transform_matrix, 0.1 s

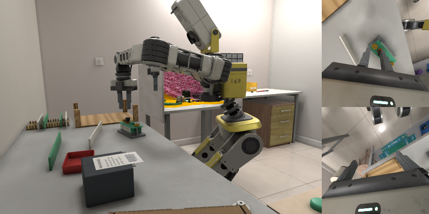R 309 -172 915, 0 0 -100, 0 100 0, 110. L 445 127 859, 0 0 -100, -94 34 0, 28. Base. Camera 284 1124 1022, 0 -99 -17, -100 1 -2
right matrix: -1.000 0.000 0.001 0.309 0.000 1.000 0.000 -0.172 -0.001 0.000 -1.000 0.915; gripper: 0.110
left matrix: -0.339 -0.941 -0.003 0.445 -0.941 0.339 0.003 0.127 -0.001 0.004 -1.000 0.859; gripper: 0.028
base: 0.000 0.000 0.000

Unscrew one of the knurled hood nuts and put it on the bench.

right matrix: -1.000 0.000 0.000 0.310 0.000 1.000 0.000 -0.171 0.000 0.000 -1.000 0.915
left matrix: -0.340 -0.940 -0.003 0.445 -0.940 0.340 0.003 0.127 -0.001 0.004 -1.000 0.855
